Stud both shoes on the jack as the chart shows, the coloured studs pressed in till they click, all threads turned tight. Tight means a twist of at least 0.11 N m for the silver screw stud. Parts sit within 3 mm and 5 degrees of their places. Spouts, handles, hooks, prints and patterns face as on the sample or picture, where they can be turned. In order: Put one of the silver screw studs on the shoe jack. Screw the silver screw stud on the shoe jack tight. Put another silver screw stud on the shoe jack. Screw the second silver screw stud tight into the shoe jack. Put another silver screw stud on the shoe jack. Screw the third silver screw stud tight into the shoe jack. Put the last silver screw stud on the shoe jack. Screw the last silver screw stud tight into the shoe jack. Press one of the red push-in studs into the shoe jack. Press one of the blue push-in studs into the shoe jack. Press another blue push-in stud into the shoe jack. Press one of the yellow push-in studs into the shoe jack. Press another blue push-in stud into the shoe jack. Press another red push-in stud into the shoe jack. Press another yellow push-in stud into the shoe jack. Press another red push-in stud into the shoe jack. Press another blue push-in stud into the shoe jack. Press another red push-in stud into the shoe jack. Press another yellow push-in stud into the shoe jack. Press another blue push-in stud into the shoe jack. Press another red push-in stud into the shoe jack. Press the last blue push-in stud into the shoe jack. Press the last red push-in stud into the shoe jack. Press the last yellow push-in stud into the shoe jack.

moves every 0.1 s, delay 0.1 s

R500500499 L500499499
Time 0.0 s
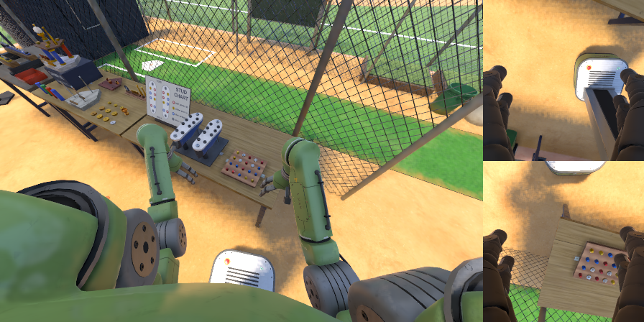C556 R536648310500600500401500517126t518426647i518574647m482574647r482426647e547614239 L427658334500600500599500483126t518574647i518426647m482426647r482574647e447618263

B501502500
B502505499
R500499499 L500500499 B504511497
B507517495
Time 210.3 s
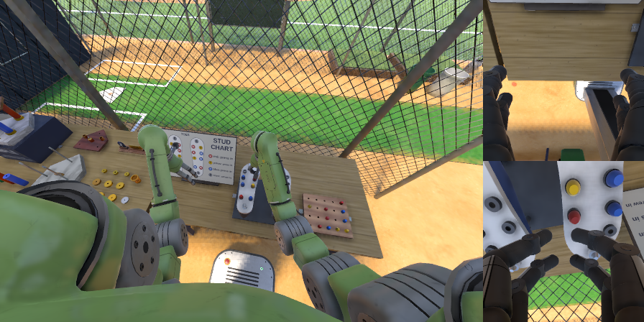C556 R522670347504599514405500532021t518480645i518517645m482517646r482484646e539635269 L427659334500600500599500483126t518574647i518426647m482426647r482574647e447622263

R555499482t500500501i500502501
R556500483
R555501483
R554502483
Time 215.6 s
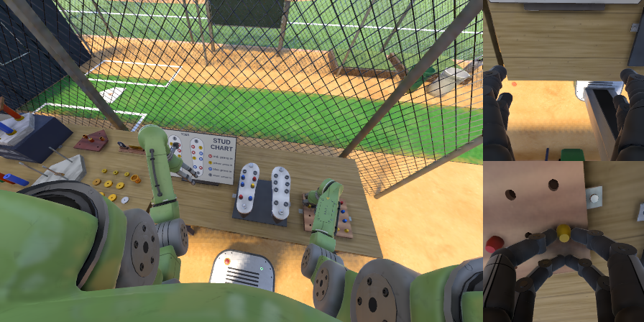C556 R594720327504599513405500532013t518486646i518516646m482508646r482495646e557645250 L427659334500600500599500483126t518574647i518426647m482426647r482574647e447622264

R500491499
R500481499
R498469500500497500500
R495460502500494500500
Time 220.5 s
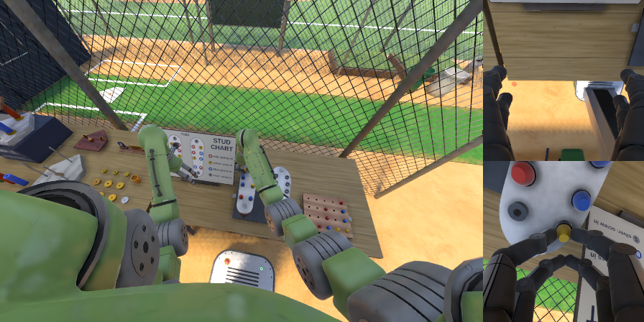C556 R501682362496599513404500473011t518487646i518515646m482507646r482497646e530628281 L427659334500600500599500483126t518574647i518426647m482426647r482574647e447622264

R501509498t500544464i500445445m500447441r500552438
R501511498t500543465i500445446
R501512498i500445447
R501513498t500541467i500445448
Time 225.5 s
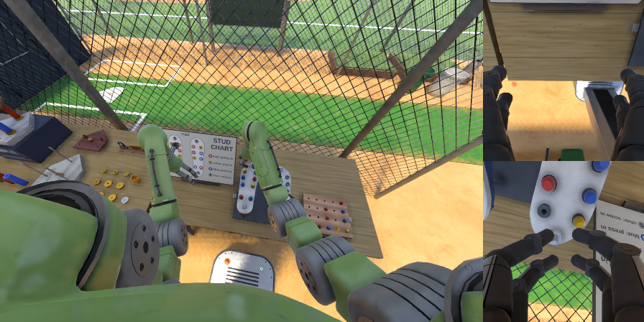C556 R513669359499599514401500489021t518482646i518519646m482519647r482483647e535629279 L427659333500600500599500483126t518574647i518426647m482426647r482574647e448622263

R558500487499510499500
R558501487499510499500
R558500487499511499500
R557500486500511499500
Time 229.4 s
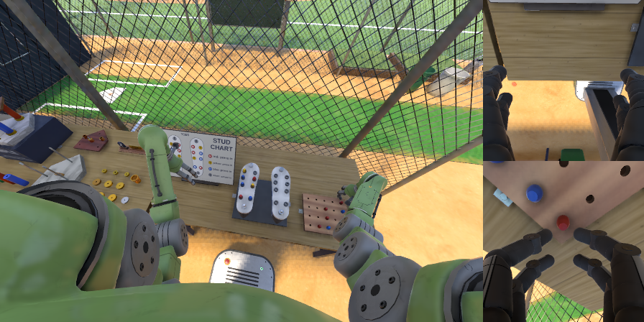C556 R642715331513598511434500575023t518480646i518520646m482520646r482480647e583632269 L427659334500600500599500483126t518574647i518426647m482426647r482574647e447622264

R499514499
R499509499
hold
hold
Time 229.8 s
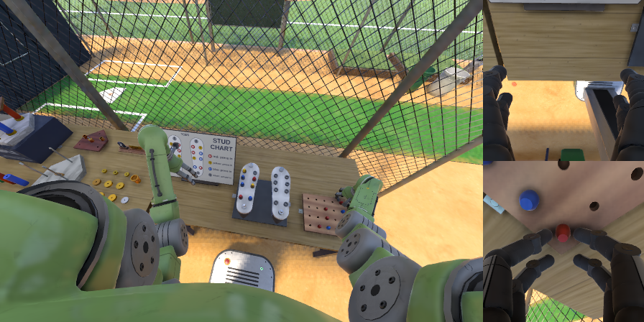C556 R642720330513599511434500575023t518480646i518520646m482520646r482480647e584630271 L427659334500600500599500483126t518574647i518426647m482426647r482574647e446622264

Rt500502500i500498500m500498500r500504499
Rt500504500i500495500m500496500r500506499
Rm500496500r500505500
Rt500504500i500495500m500496500r500504500
Rt500504500i500495500m500496500r500504500
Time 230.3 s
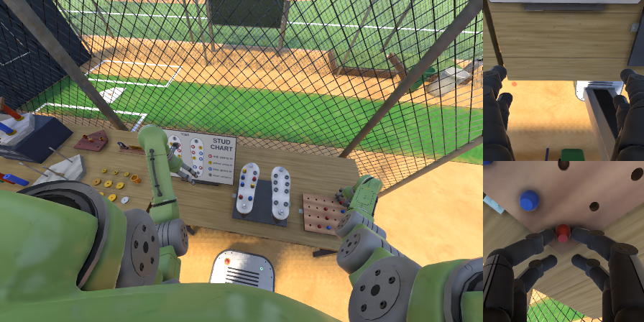C556 R642720330513598511434500575016t518484646i518516647m482516646r482485646e584630271 L427659334500600500599500483126t518574647i518426647m482426647r482574647e447622264

Rt500499500i500499500m500496500r500505500
Rm500495500r500505500
Ri500500499m500495500r500505500
Rm500495500r500505500
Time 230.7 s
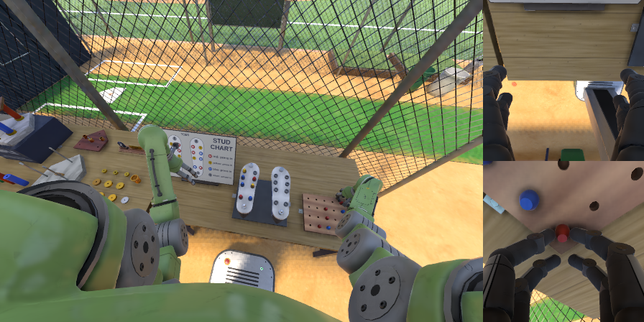C556 R642720330513598511434500575015t518483647i518515647m482512646r482489647e584630271 L427659334500600500599500483126t518574647i518426647m482426647r482574647e447622264

Rm500495500r500505500
Rm500495500
Rt500501500i500498500m500498499r500502499
Rt500504499i500494498m500494497r500506497
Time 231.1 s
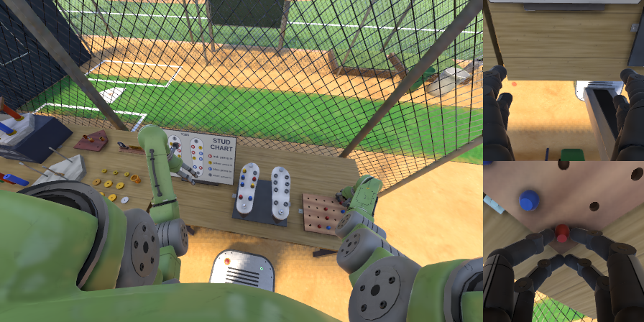C556 R642720330513598511434500575016t518483646i518515646m482507647r482494647e584630271 L427659334500600500599500483126t518574647i518426647m482426647r482574647e447622264

hold
Rt500504499
hold
hold
R499491499i500495499
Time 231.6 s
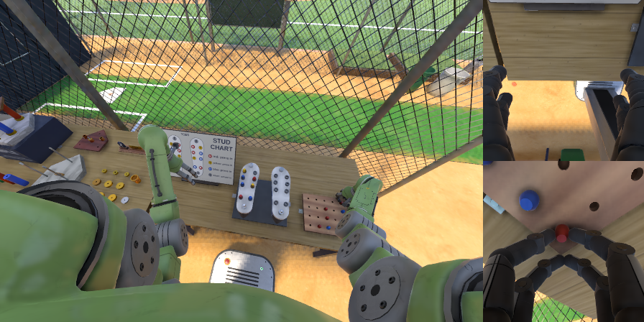C556 R642720330513598511434500575013t518484646i518514646m482507646r482494646e584630271 L427659334500600500599500483126t518574647i518426647m482426647r482574647e447622264

R499482499
R497471500
R492463501500498500500
R481460504
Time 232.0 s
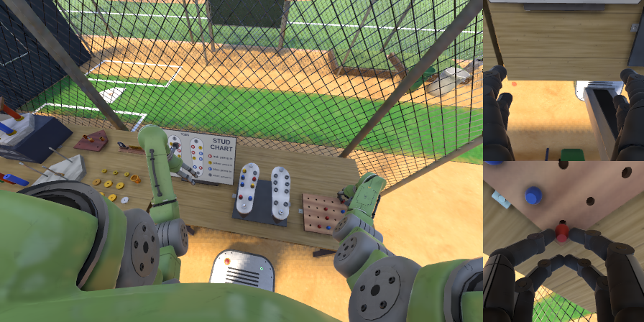C556 R641713330513598512434500575013t518484646i518513646m482507646r482494646e582632268 L427659334500600500599500483126t518574647i518426647m482426647r482574647e446622263

R469461506499497501500
R460466509499497501500
R455470510499497501500
R453473510
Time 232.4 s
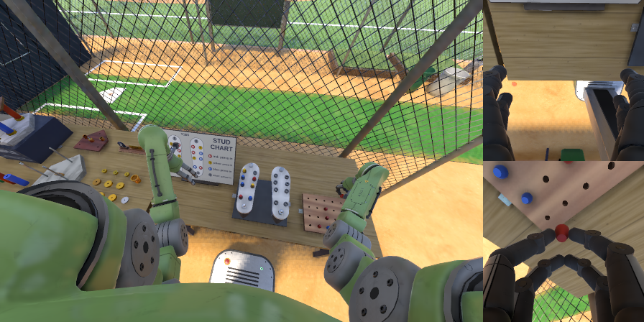C556 R627696334512599512431500572013t518484646i518513646m482507646r482494646e572637265 L427659334500600500599500483126t518574647i518426647m482426647r482574647e447622264

R453474511499498501500
R453474511500497501500
R453474510500497501500
R453474510499497501500
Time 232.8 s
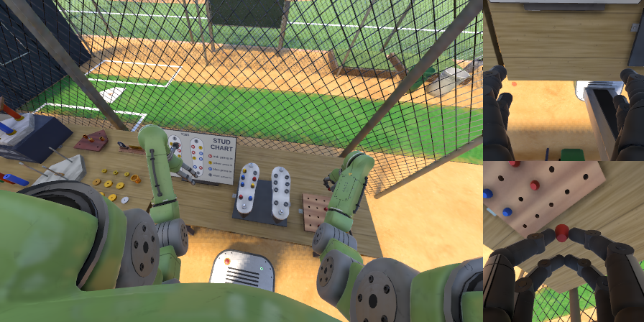C556 R608685338512599512428500570013t518484646i518513646m482507646r482494646e564638264 L427659334500600500599500483126t518574647i518426647m482426647r482574647e447622264

R453475510499497501500
R451478511e486499507
R450480511499498501500e486499508
R450483511499497501500e486497509
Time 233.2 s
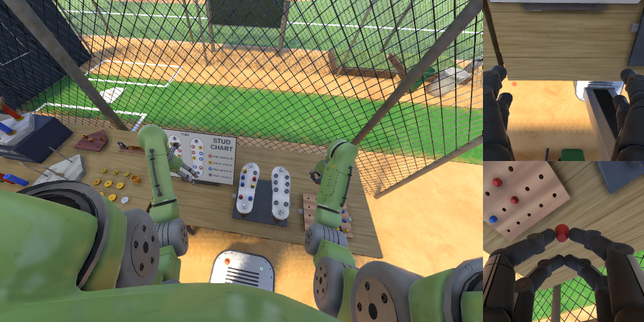C556 R588674343511599512426500567013t518484646i518513646m482507646r482494646e558637266 L427659334500600500598500483126t518574647i518426647m482426647r482574647e447622264

R449486511500497501500e485496509
R448489511500497501500e484496509
R448492511500497501500e484495510
R448495511500497500500e483495510
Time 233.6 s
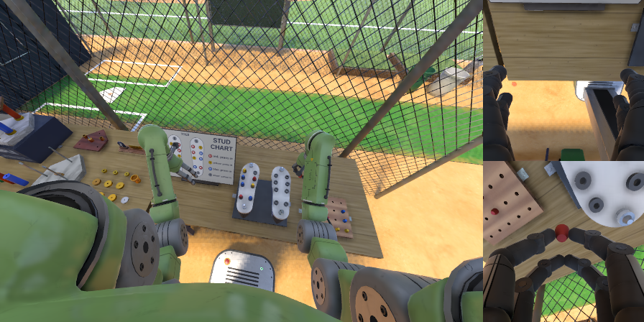C556 R566669348510599512423500564013t518484646i518513646m482507646r482494646e551636269 L427659334500600500599500483126t518574647i518426647m482426647r482574647e447622264

R448497511500498500500e482495511
R448499511499498501500e482495512
R448499511500497501500e482494513
R449500511500497501500e481494514 Le500499501
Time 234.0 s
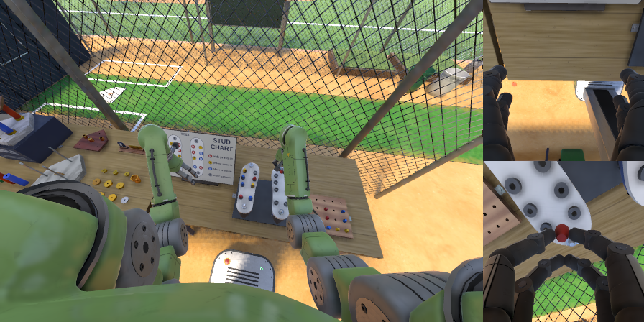C556 R543668353510599511421501561013t518484646i518513646m482507646r482494646e543633275 L427659334500600500598500483126t518574647i518426647m482426647r482574647e447622264

R450501510500497501500
R454505509500497501500
R461511507
R477516504501498501500
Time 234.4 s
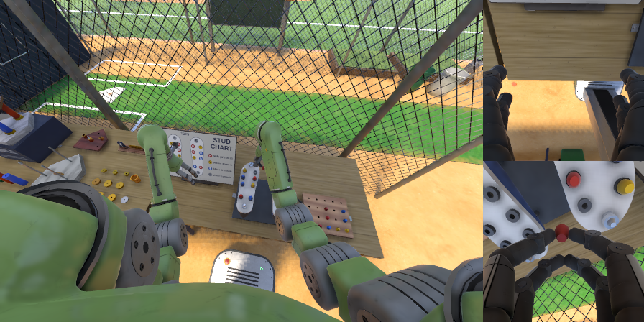C556 R522669357509599511419501558013t518484646i518513646m482507646r482494646e535630280 L427658334500600500599500483126t518574647i518426647m482426647r482574647e447621263

R491518502501497501500
R499512499
R501503499
R501499499500500501500
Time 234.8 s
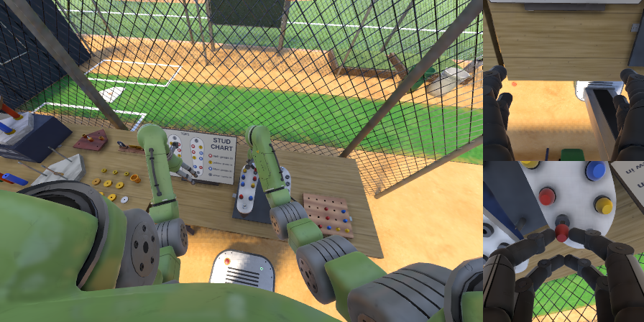C556 R518675358509599511417501556013t518484646i518513646m482507646r482494646e534631279 L427658333500600500599500483126t518574647i518426647m482426647r482574647e447621263

R501499499
R501500499
R501503499
R501506499
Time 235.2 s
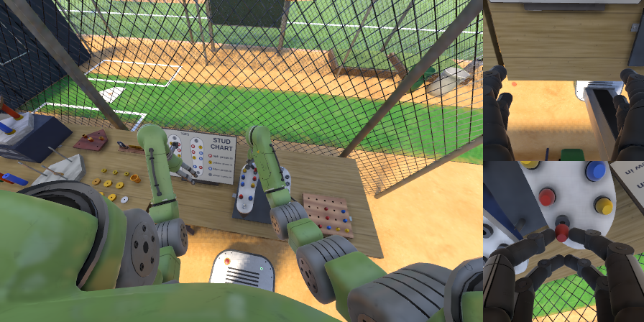C556 R518676359508599511417500556013t518484646i518513646m482507646r482494646e535631279 L427658334500600500599500483126t518574647i518426647m482426647r482574647e447621263

R502507499
R501506499
R501506499
R501505499
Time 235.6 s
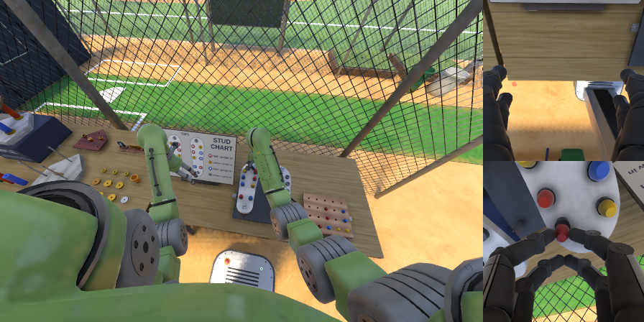C556 R518679359508599511417500556013t518484646i518513646m482507646r482494646e535631279 L427658334500600500599500483126t518574647i518426647m482426647r482574647e447621263

R501503499
hold
hold
hold
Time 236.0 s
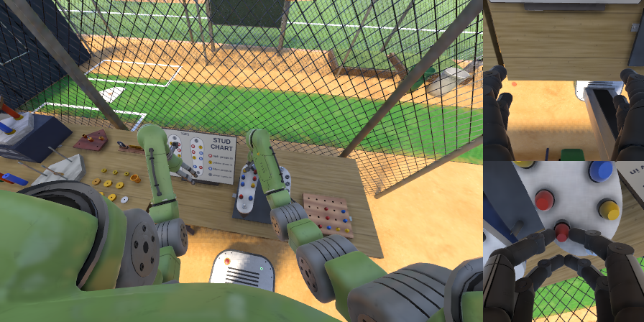C556 R518680359508599511417500556013t518484646i518513646m482507646r482494646e535631279 L427658334500600500599500483126t518574647i518426647m482426647r482574647e447621264

hold
R502500498
hold
hold
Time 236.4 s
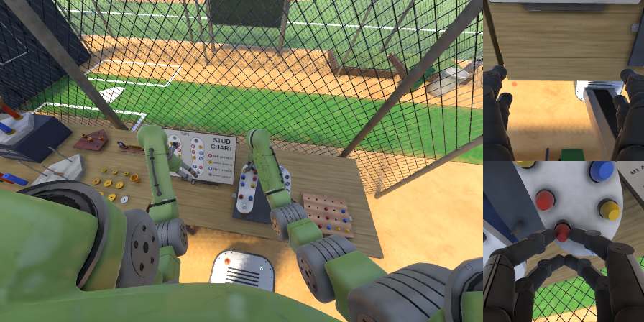C556 R518680359508599511417500556013t518485646i518514647m482507646r482494646e535631279 L427658334500600500599500483126t518574647i518426647m482426647r482574647e447621263

hold
R502503499t500515494i500477489m500479489r500522488
R502507499t500530483i500457470m500459469r500541468
R502509498t500542467i500445446m500448443r500552442
R502512498t500543466i500445444m500448440r500552439
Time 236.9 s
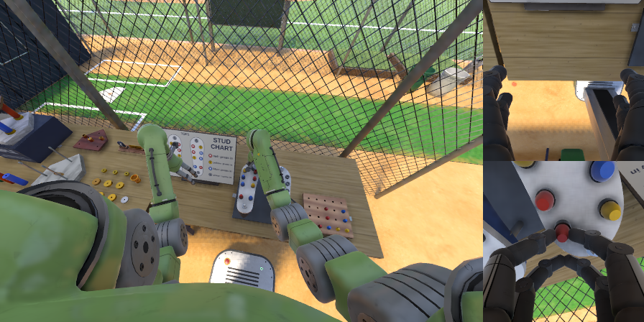C556 R518681359508599512417500556010t518486645i518512645m482505646r482496646e535632279 L427658334500600500599500483126t518574647i518426647m482426647r482574647e447621264

R501515498
R501517498i500445445m500449441r500551440
R502519498i500446446m500449442
R502521498i500446448
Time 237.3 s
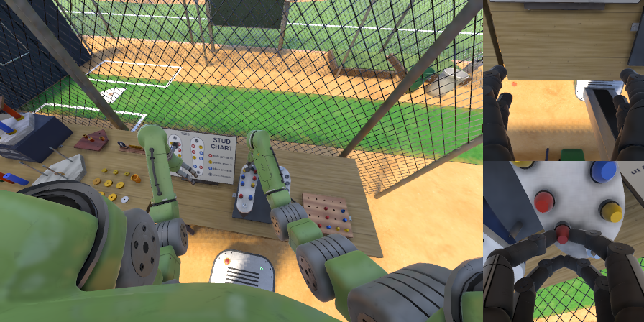C556 R518682360507599512417499556009t518486643i518511643m482505645r482496645e535632280 L427658334500600500599500483126t518574647i518426647m482426647r482574647e447621265

R503521497
R503520497i500448451r500551441
R503515497
R503510497
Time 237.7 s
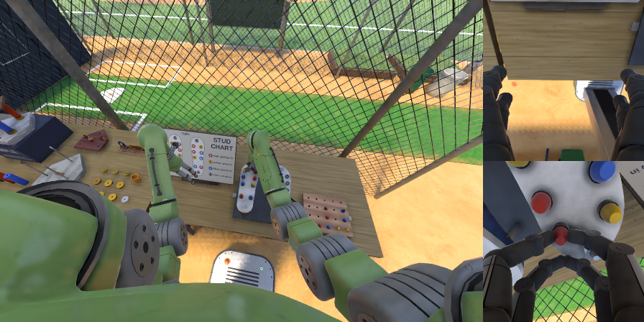C556 R518682361507599512417499556009t518484643i518510642m482505645r482497645e535631281 L427658335500600500599500483126t518574647i518426647m482426647r482574647e447621266

R503506497
R503502497
R503497497
R503494497
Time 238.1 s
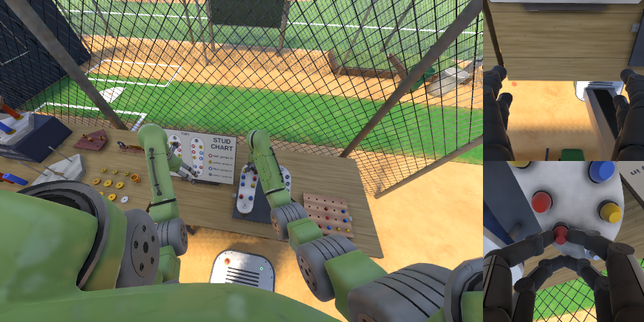C556 R518682359507599511417500556009t518485643i518510642m482505645r482497645e535631279 L427658334500600500599500483126t518574647i518426647m482426647r482574647e447621264

R503494497
hold
Rt501541471i500447447
Ri500446445
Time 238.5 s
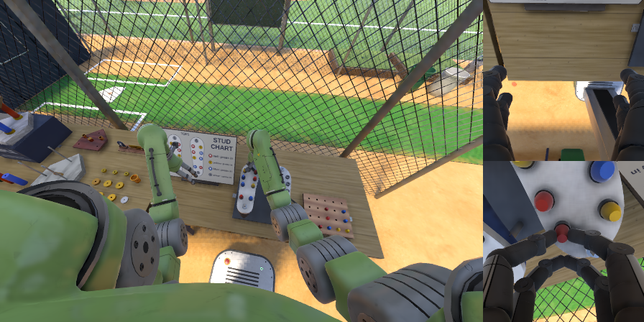C556 R518681358508599511417500556008t518488643i518512644m482505645r482497645e535632278 L427658333500600500599500483126t518574647i518426647m482426647r482574647e447621263

Rt500532481i500453462m500455460r500545459
Rt499512495i500480491m500481490r500519490
R502499498t499499499i500500501m500500501r500500501
Rt500499499i500501500m500501500r500499500
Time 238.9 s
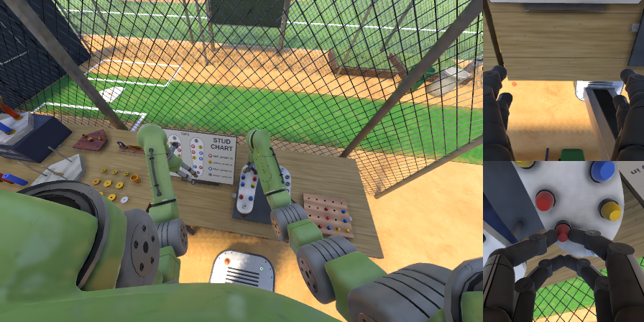C556 R518681358508599511417500556009t518487644i518513645m482506646r482496646e535632278 L427658333500600500599500483126t518574647i518426647m482426647r482574647e447621263

R502498499t500498499i500501499m500501499r500499499
R501496499t500498500i500500499m500501499r500499499
R501492499t500497500i500500499m500501499r500498499
R500484499500499500500t500499500
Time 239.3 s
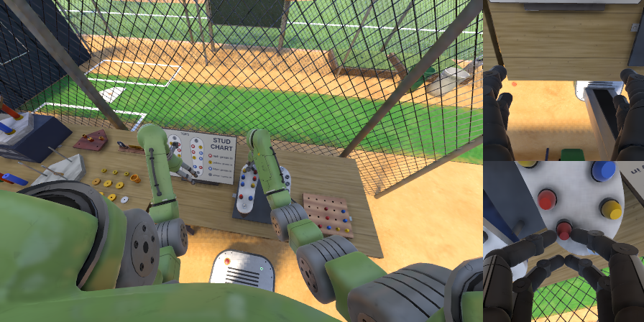C556 R518679358508599511417500556014t518485643i518516645m482508646r482493646e535632278 L427658334500600500599500483126t518574647i518426647m482426647r482574647e447621263

R503477498500498500500t500500501i500501500m500504500r500496500
R515474494500497500500t500499502i500503501m500510501r500490501
R529476489500497500500t500498503i500504501m500510501r500489501
R542485485500497500500t501497502m500508501r500491501
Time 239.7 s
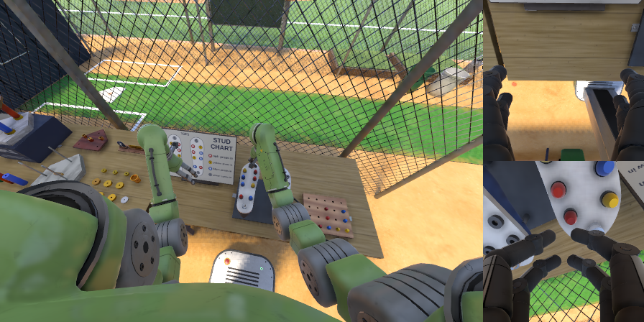C556 R523670357507599512415500553017t518484644i518517645m482514646r482487646e536631278 L427658333500600500599500483126t518574647i518426647m482426647r482574647e447621263

R551494483t501497502i500502501
R555500481499498500500
R555500481499497500500
R554501481500497499500r500499500
